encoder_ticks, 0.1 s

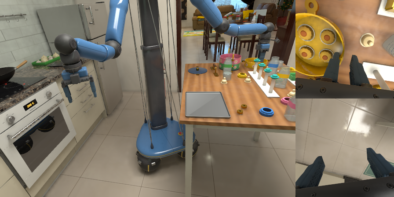R joints 37 29 85 0 -114 -37, 491 -525 201, 0 0 -100, 0 100 0, 94. L joints 73 33 56 0 -89 167, 241 736 74, 0 0 -100, 86 -50 0, 26. Torso joints 803. Base. Camera 1210 -412 519, -85 21 -48, 29 95 -10
2469,2380,3015,2048,749,1627,94,2876,2423,2680,2045,1040,3949,26,803,0,0,2048

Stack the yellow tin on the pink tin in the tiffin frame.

2469,2380,3015,2048,749,1627,94,2876,2425,2676,2045,1042,3948,26,803,0,0,2048
